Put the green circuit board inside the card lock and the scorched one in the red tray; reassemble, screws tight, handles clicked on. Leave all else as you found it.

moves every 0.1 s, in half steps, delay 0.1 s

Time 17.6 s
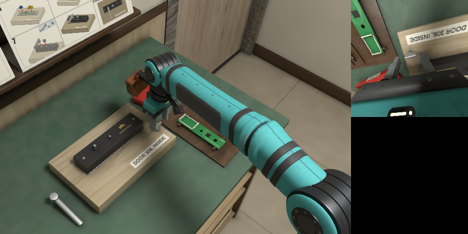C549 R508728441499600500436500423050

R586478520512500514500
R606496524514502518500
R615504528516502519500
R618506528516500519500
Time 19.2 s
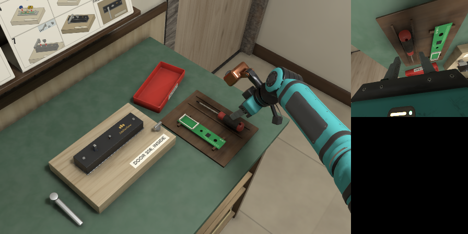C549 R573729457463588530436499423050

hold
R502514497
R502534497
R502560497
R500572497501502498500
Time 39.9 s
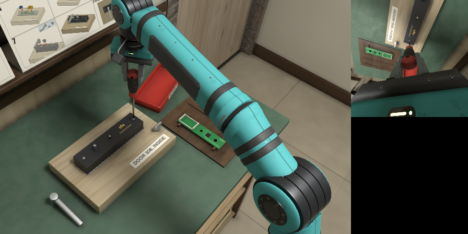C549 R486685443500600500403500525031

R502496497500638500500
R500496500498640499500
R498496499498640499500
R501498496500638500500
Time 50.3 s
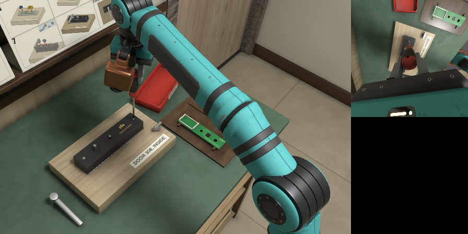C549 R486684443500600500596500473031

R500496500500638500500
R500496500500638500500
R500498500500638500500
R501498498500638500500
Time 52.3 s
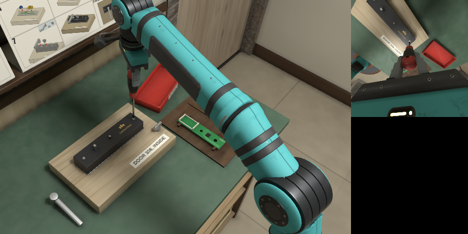C549 R487684442500600501472499596031

R498504499498594499500
R503510500499540502500
R501510498500468500500
R501506498500412500500
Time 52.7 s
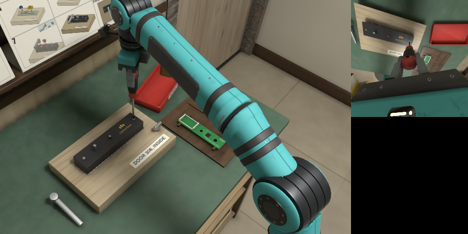C549 R486685442500600500520500598031

R501506498501378498500
R503504500500364500500
R501504498500360500500
R503504500500358500500
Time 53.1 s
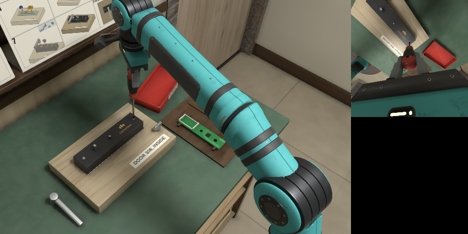C549 R487686443500600500453500588031

R500504497501360498500
R501504498500360500500
R500504500500360500500
R501504498500358500500
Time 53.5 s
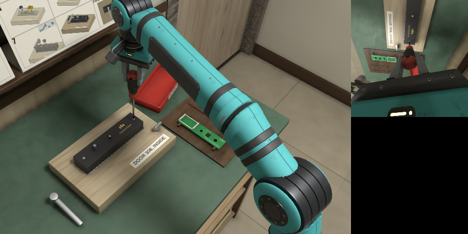C549 R487685443500600500403500524031

R501504498500358500500
R500504497500358500500
R501504498500360500500
R501504498500360500500
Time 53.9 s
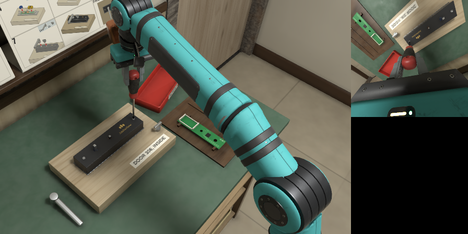C549 R486685443500600500417501444031

R503504500499360502500
R502504497500358500500
R498504499498358499500
R500504500498360499500
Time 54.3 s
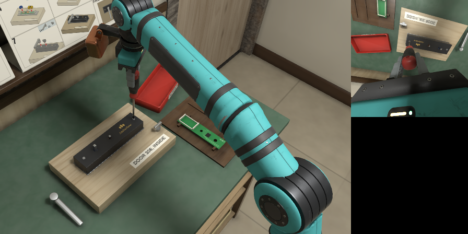C549 R487685443500600501485501401031

R500504500498360499500
R502504497500360500500
R502504497500358500500
R502504497500358500500
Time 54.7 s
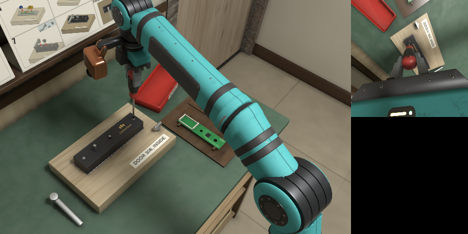C549 R486685442500600501563501422031

R500504500498358499500
R500504497500368497500
R498504499500406497500
R502504497500450500500
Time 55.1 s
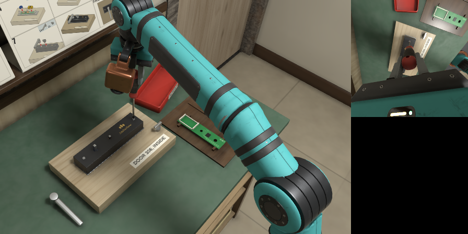C549 R486685442500600500600500491031

hold
hold
hold
hold
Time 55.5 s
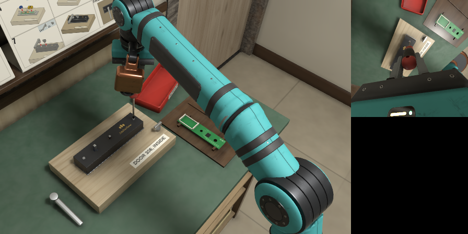C549 R487685442499600500600501504031

R501496498
R500490500498506499500
R500488500498546499500
R502488497500590500500
R502492497500624500500
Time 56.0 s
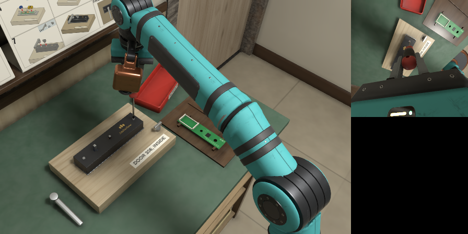C549 R486685443500600500600500497031

R501496498500634500500
R500498500500638500500
R500498500500638500500
R502496497502638501500
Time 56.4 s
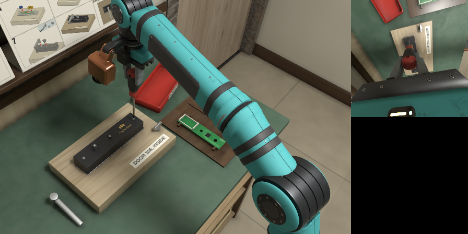C549 R486684443500600499570499429031

R502496497502638501500
R503496495502640501500
R501496498500640500500
R501496498500640500500
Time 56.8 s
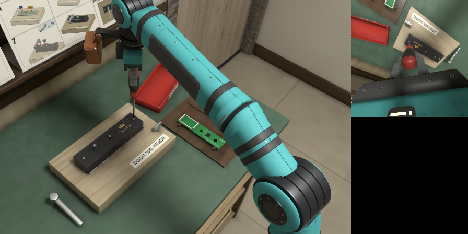C549 R487684443500600500495500400031

R501496498500638500500
R502498497500638500500
R502496497500638500500
R500496497501638498500
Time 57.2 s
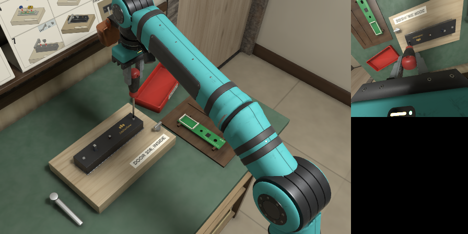C549 R487684443500600500423499436031

R500496497501638498500
R502498497500640500500
R502498497500640500500
R502496497500638500500
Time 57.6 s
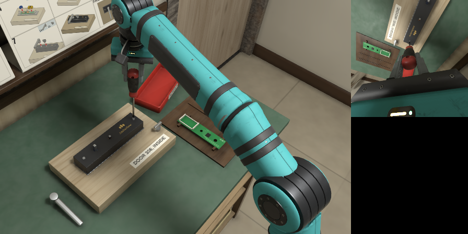C549 R487684443500600500401500514031

R498496499498638499500
R498498499498638499500
R501498496500640500500
R501498496500638500500
